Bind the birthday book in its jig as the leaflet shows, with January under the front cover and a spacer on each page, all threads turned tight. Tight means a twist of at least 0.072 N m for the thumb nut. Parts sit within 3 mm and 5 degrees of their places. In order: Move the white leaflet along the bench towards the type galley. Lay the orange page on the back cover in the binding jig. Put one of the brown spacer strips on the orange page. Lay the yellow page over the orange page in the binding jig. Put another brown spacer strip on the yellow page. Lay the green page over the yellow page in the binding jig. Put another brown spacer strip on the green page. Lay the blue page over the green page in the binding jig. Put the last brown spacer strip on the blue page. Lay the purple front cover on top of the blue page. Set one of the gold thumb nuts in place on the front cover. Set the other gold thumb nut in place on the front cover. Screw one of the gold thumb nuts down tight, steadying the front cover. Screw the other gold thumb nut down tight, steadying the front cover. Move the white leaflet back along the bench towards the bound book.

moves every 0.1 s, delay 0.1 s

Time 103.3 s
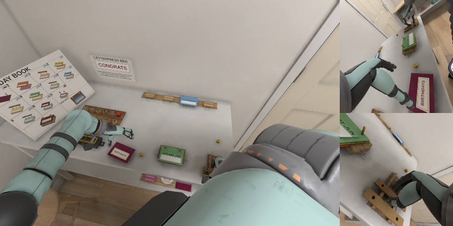C550 R553670307500600500521500598021t513523604i518556605m503556605e610586282 L449649333500600500409500460080t513510603i518411604m503410605e424588255 E460549

R500500499
Rt500502500i500498500m500498500
Rt500504500i500496500m500496500
Ri500496500m500496500
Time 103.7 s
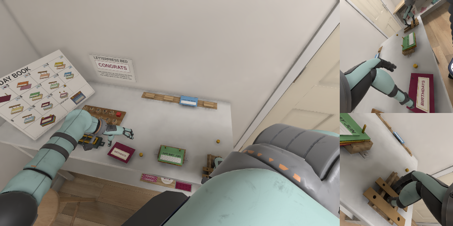C550 R553670307500600500521500598019t513524604i518555605m504555605e610586282 L449649333500600500409500460080t513510603i518411604m503410605e424588255 E460549

Rt500504500i500495500m500495500
Rt500501500i500499500m500500499
Rt500505498i500498499m500500499
hold
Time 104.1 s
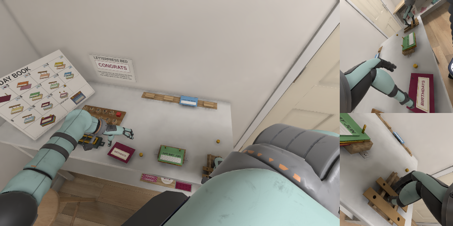C550 R553670307500600500521500598016t513525605i518553605m503553605e610586282 L449649333500600500409500460080t513510603i518411604m503410605e424588255 E460549

R500496499t501507498i500496499m500498500e500497505
R500493499t501505499m500497500
R500488499
R500484498
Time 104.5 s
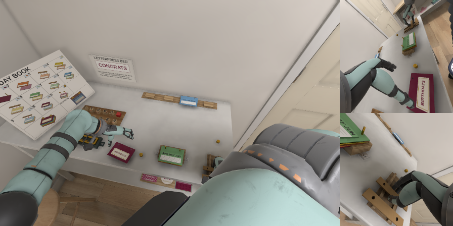C550 R553668307500600500521500598015t513526604i518553605m503553605e611584283 L449649333500600500409500460080t513510603i518411604m503410605e424588255 E460549

R499481498
R499482499
R500489499
hold
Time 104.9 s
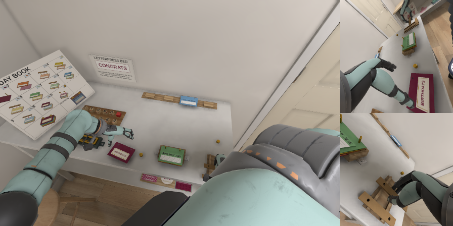C550 R553662307500600500521500598015t513525604i518553605m503553605e613581283 L449649333500600500409500460080t513510603i518411604m503410605e424588256 E460549

R500498499
hold
R498498500
R491496503
R483492507501500499500e493514504
R472488512e487523505
